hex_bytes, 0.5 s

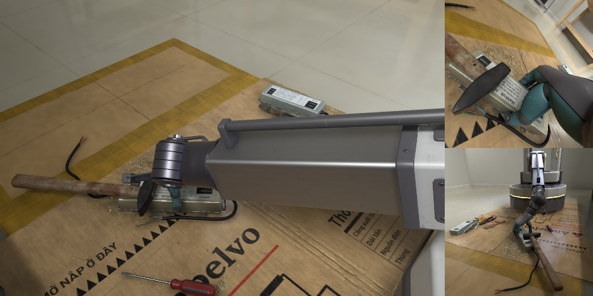R -97 617 515, -1 100 -2, 0 2 100, 64, tips 18 8 122, 21 89 123, 4 85 123, -13 85 120, -27 94 102. Camera 655, 0 68 73, 100 0 0

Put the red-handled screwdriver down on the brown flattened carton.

78579480180080285679E7E0804805800800800800800800800800800800800800
